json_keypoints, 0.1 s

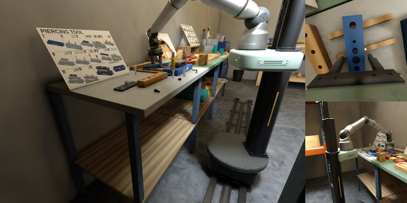R 627 -138 847, -9 -15 -98, -83 55 0, 74. Base. Camera 429 1035 1020, 18 -91 -38, -98 -19 -3
{"arm": {"points": [638.3, -120.4, 964.9, 666.5, -164.2, 846.9, 587.8, -112.0, 846.5]}, "base": [0.0, 0.0, 0.000]}

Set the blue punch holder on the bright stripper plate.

{"arm": {"points": [638.3, -120.3, 965.0, 649.8, -153.1, 847.0, 604.4, -123.0, 846.7]}}
